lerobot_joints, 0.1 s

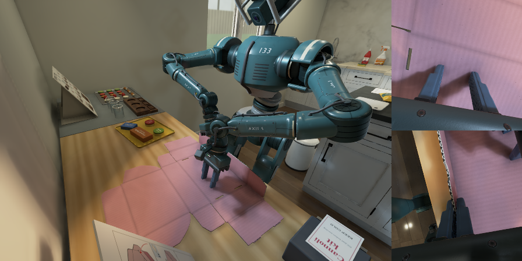R joints 86 14 -111 107 74 -45 12, 350 86 52, 3 43 -90, 100 -6 0, 3. L joints 75 42 -98 102 65 -70 65, 470 171 16, 19 -1 -98, -2 -100 0, 40. Torso joints 453. Base. Camera 780 526 481, -51 -71 -49, -82 57 1
{"right_j1.pos": 86.2, "right_j2.pos": 14.0, "right_j3.pos": -110.6, "right_j4.pos": 107.2, "right_j5.pos": 74.0, "right_j6.pos": -45.3, "right_j7.pos": 12.1, "right_grip.pos": 2, "left_j1.pos": 75.0, "left_j2.pos": 42.0, "left_j3.pos": -98.0, "left_j4.pos": 102.2, "left_j5.pos": 65.0, "left_j6.pos": -70.1, "left_j7.pos": 64.8, "left_grip.pos": 37, "t1.pos": 453.2, "forward.pos": 0.0, "left.pos": 0.0, "turn_left.pos": 0.0}

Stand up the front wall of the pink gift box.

{"right_j1.pos": 85.7, "right_j2.pos": 13.4, "right_j3.pos": -110.9, "right_j4.pos": 106.3, "right_j5.pos": 73.7, "right_j6.pos": -45.2, "right_j7.pos": 12.3, "right_grip.pos": 0, "left_j1.pos": 74.2, "left_j2.pos": 41.8, "left_j3.pos": -98.5, "left_j4.pos": 101.5, "left_j5.pos": 65.3, "left_j6.pos": -69.5, "left_j7.pos": 64.2, "left_grip.pos": 37, "t1.pos": 452.2, "forward.pos": 0.0, "left.pos": 0.1, "turn_left.pos": 0.0}
